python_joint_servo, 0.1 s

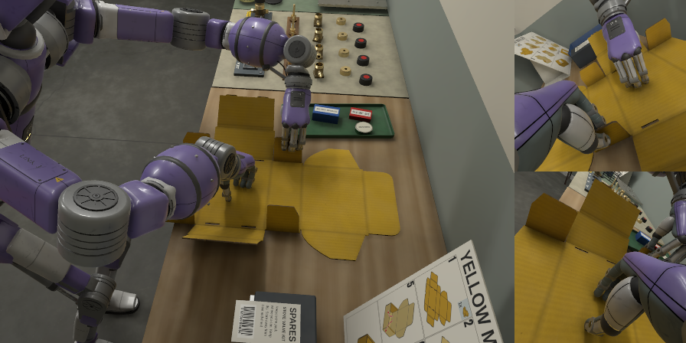R joints 118 35 -108 102 84 -34 -2, 493 0 18, 0 0 -100, 34 94 0, 35, tips 16 18 125, 21 67 126, 4 70 126, -12 69 122. L joints 101 29 -65 54 108 -77 -69, 610 122 57, -5 -10 -99, -7 99 -10, 2, tips 15 -37 125, 21 -52 126, 4 -55 125, -12 -55 122. Torso joints 367. Base. Camera 604 -723 813, -5 70 -71, 100 9 1
right.servo_j([2.057, 0.605, -1.881, 1.783, 1.472, -0.602, -0.033])
right.gripper.move(0.035)
right.move_thumb(0.016, 0.018, 0.125)
right.move_index(0.021, 0.067, 0.126)
right.move_middle(0.004, 0.070, 0.126)
right.move_ring(-0.012, 0.069, 0.122)
left.servo_j([1.762, 0.508, -1.137, 0.934, 1.884, -1.346, -1.207])
left.gripper.move(0.002)
left.move_thumb(0.015, -0.037, 0.125)
left.move_index(0.021, -0.052, 0.126)
left.move_middle(0.004, -0.055, 0.125)
left.move_ring(-0.012, -0.055, 0.122)
torso.move(0.367)
base.move(0.000, 0.000, 0.000)

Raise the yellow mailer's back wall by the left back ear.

right.servo_j([2.027, 0.601, -1.901, 1.764, 1.450, -0.585, -0.036])
right.gripper.move(0.043)
right.move_thumb(0.018, 0.015, 0.126)
right.move_index(0.020, 0.075, 0.127)
right.move_middle(0.004, 0.069, 0.126)
left.servo_j([1.766, 0.500, -1.138, 0.916, 1.884, -1.351, -1.215])
left.gripper.move(0.000)
left.move_thumb(0.015, -0.038, 0.124)
left.move_index(0.021, -0.050, 0.126)
left.move_middle(0.004, -0.053, 0.125)
left.move_ring(-0.012, -0.054, 0.121)
